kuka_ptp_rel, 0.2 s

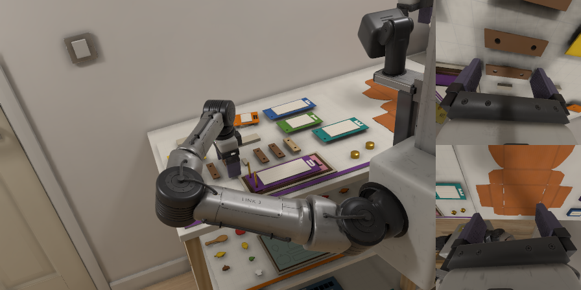R joints 164 49 -133 89 -48 111 -150, 402 -372 273, 0 0 -100, 0 -100 0, 94. L joints 121 56 -109 109 109 -92 -52, 474 297 26, 0 0 -100, 98 -21 0, 94. Torso joints 87. Base. Camera -381 684 684, 78 -33 -53, -48 -86 -16

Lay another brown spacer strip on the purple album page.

R: PTP_REL {A1 0.02, A2 0.02, A3 0.00, A4 0.05, A5 0.02, A6 0.00, A7 0.04}
L: GRIP(73.0)
